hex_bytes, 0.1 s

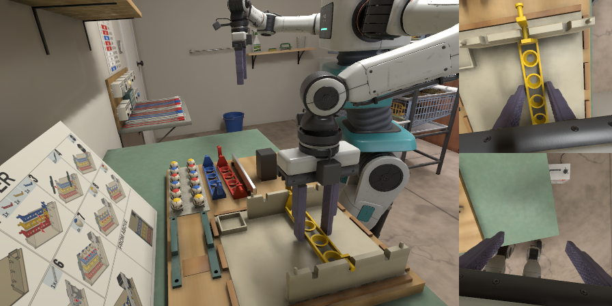R 39 150 1087, 0 100 0, 13 0 99, 128. L 134 347 415, -1 100 0, 98 1 21, 45. Base. Camera 396, -3 39 92, 100 7 0

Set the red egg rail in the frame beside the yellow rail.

8008008008008008000008277FA7597FF7FF81CA69800800800
